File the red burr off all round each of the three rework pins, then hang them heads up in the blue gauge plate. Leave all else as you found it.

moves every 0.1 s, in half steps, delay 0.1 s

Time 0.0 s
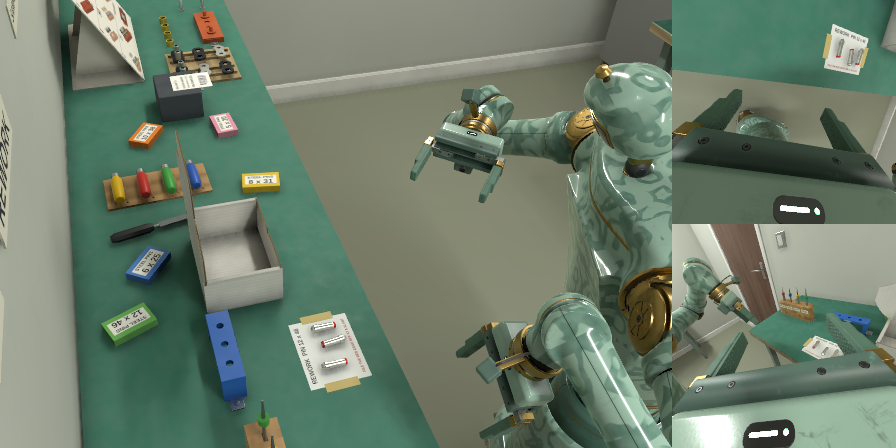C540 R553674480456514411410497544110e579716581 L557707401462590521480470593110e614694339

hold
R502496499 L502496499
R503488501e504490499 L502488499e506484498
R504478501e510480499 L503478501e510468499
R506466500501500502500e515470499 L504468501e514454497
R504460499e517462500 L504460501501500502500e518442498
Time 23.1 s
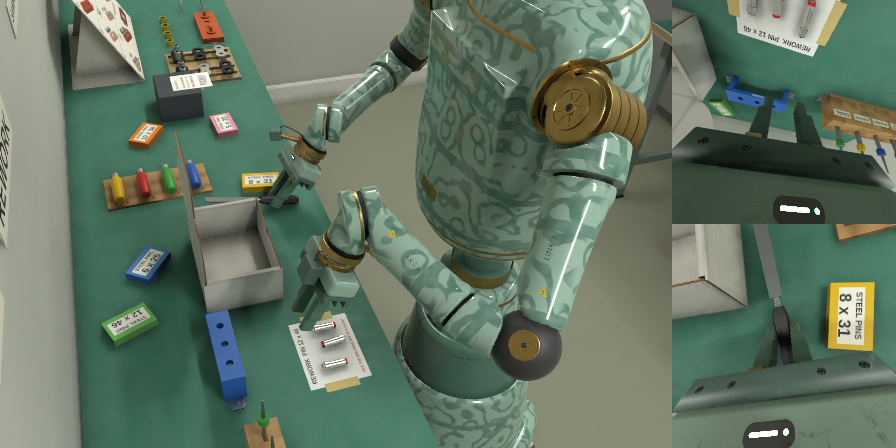C540 R473740550445581478463500593018e549681616 L492710437460591488535503406030e568676399

R505510502
R505508502
R505504502
R508486504
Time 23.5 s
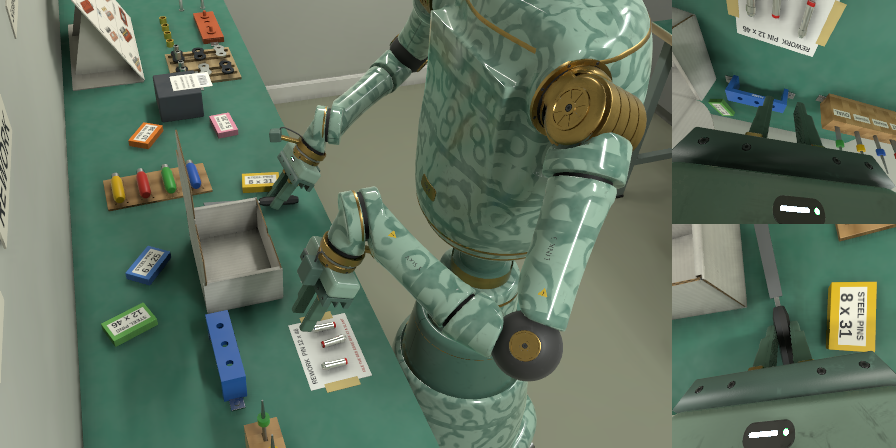C540 R473741549445581478463500593018e549682615 L493710437460591488535503406030e569675398

R508464504
R503438503e498484518 L500498500
R504422501e494482519
R503412497500496500500e483480519
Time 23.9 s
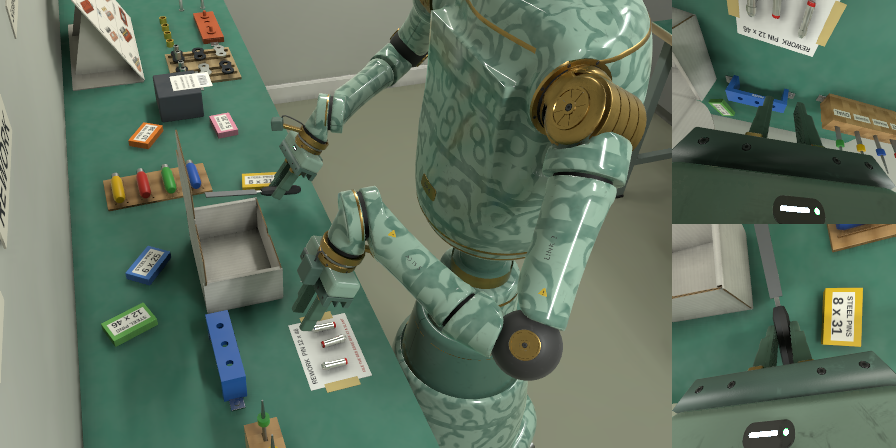C540 R474732550446581478463500593018e549680618 L493710437460591488535503406030e569675398

R503410490501492497500e470478517
R501412478506476494500e444472515
R496414465510460492500e420466509
R494420453513452489500e408472492
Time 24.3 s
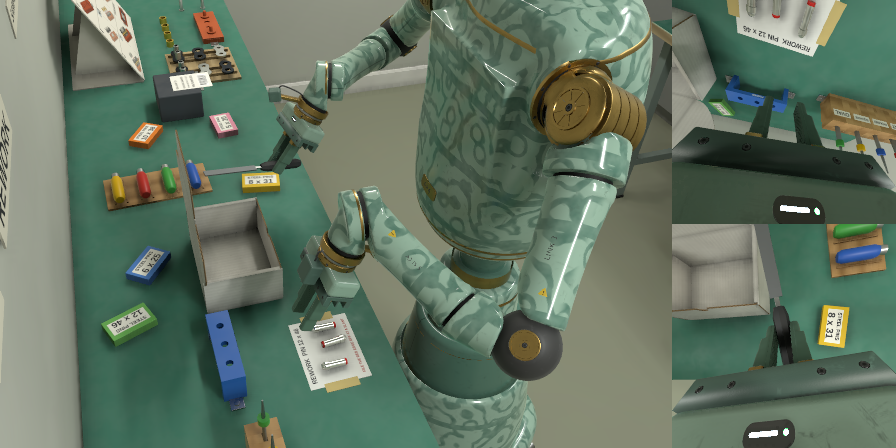C540 R475714547451583474452498588018e542675622 L493710437460591488535503406030e569676398

R493424443512452487500 L503502503
R489432432512450487500 L518518521
R487442426513450489500 L535536541498498501500
R484448423513450489500 L549550557
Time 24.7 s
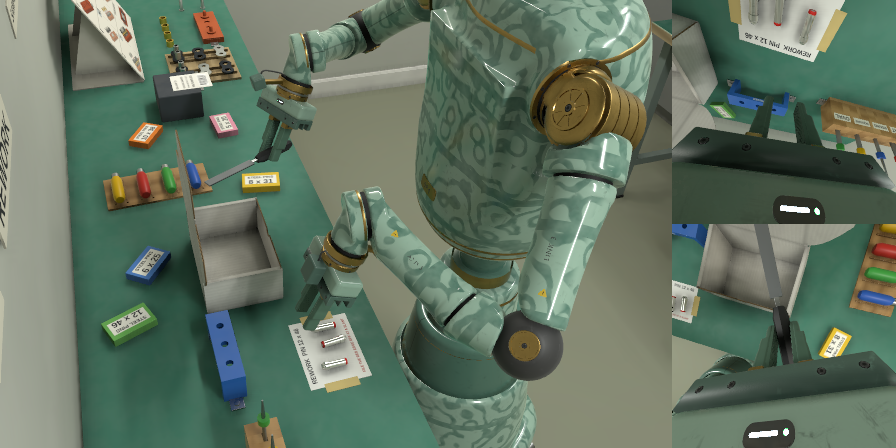C540 R473699535468589469425496565018e522670617 L495712440460591488535503406030e569676399

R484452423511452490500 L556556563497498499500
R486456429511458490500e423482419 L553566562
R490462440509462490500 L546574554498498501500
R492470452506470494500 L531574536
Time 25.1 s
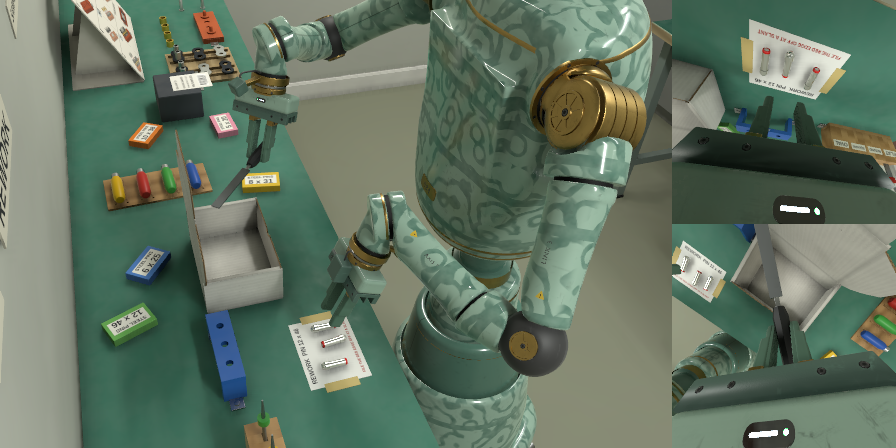C540 R470690520486594469407498537018e503667600 L506725452461591485536501407030e575684407

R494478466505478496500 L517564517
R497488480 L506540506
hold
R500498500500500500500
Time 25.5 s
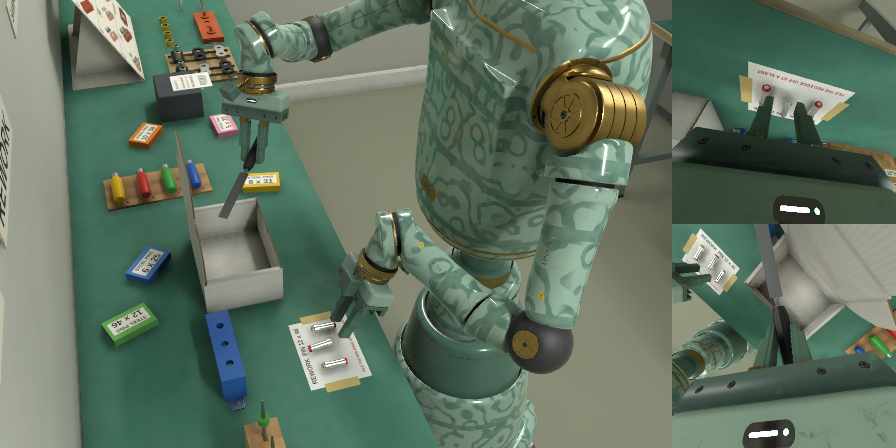C540 R468686513493595471403500524018e495663591 L509737456460590485537500407030e578687410

hold
hold
L476500481499498498500e480494492
L458502466499494498500e471488489
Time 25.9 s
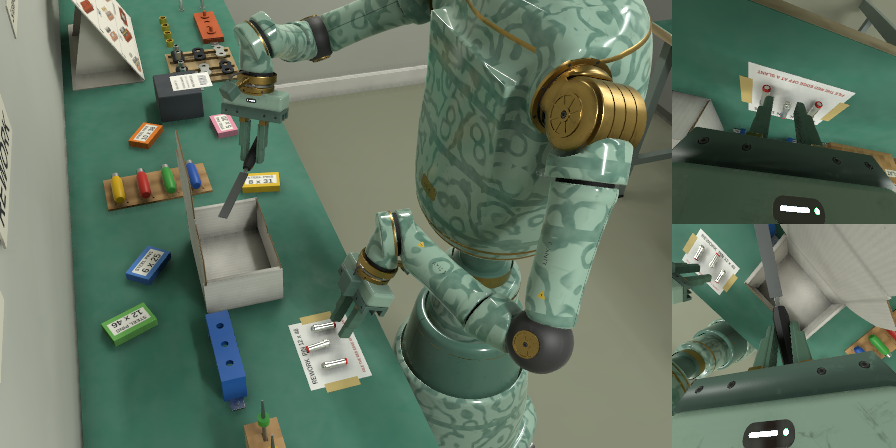C540 R468686514493595471403500524018e495663591 L508737456460591485537501407030e578687410

L467500473
L488498489
hold
hold
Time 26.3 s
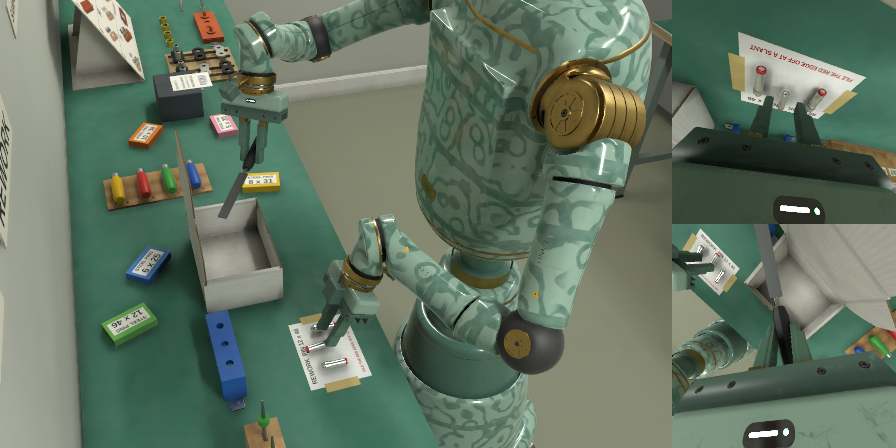C540 R468686514493595471403500524018e495663591 L503737451462591484539500408030e574685409

L500510500498500501493
L500520500
L503522501
L503520501
